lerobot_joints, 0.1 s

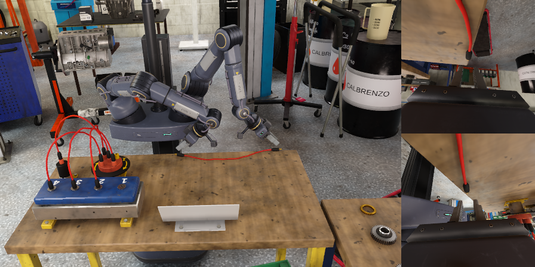R joints -43 86 28 62 -39 106 12, 289 132 58, -23 -67 -71, 95 -32 0, 24. L joints 19 31 -30 126 -118 37 -16, 265 561 55, -4 70 -71, -100 -5 1, 24. Torso joints 534. Base. Camera 1620 276 865, -87 -3 -49, -1 100 -5
{"right_j1.pos": -42.8, "right_j2.pos": 86.1, "right_j3.pos": 28.3, "right_j4.pos": 62.2, "right_j5.pos": -39.3, "right_j6.pos": 105.6, "right_j7.pos": 11.6, "right_grip.pos": 22, "left_j1.pos": 18.6, "left_j2.pos": 30.8, "left_j3.pos": -30.1, "left_j4.pos": 125.7, "left_j5.pos": -117.7, "left_j6.pos": 37.2, "left_j7.pos": -16.4, "left_grip.pos": 22, "t1.pos": 533.7, "forward.pos": 0.0, "left.pos": 0.0, "turn_left.pos": 0.0}

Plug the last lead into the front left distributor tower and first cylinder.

{"right_j1.pos": -42.6, "right_j2.pos": 87.9, "right_j3.pos": 27.5, "right_j4.pos": 62.1, "right_j5.pos": -39.8, "right_j6.pos": 103.8, "right_j7.pos": 11.7, "right_grip.pos": 22, "left_j1.pos": 20.8, "left_j2.pos": 34.0, "left_j3.pos": -28.9, "left_j4.pos": 125.0, "left_j5.pos": -121.3, "left_j6.pos": 37.7, "left_j7.pos": -12.2, "left_grip.pos": 22, "t1.pos": 533.6, "forward.pos": -0.1, "left.pos": 0.0, "turn_left.pos": 0.0}
